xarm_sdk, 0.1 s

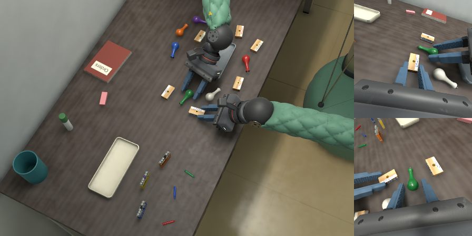R 579 -649 799, 67 -24 -70, -34 -94 0, 42. L 641 -580 799, 0 -84 -54, -100 0 0, 24. Camera 1245 -334 2022, -40 -23 -88, -37 93 -8
right.set_servo_cartesian([579.3, -649.5, 799.0, -179.9, -45.4, -20.2])
right.set_gripper_position(323)
left.set_servo_cartesian([641.0, -580.3, 799.2, -179.9, -57.0, -90.2])
left.set_gripper_position(186)

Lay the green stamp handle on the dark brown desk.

right.set_servo_cartesian([576.8, -649.3, 810.8, -179.3, -45.0, -21.1])
left.set_servo_cartesian([641.1, -580.3, 799.1, -179.9, -57.0, -90.2])
left.set_gripper_position(11)
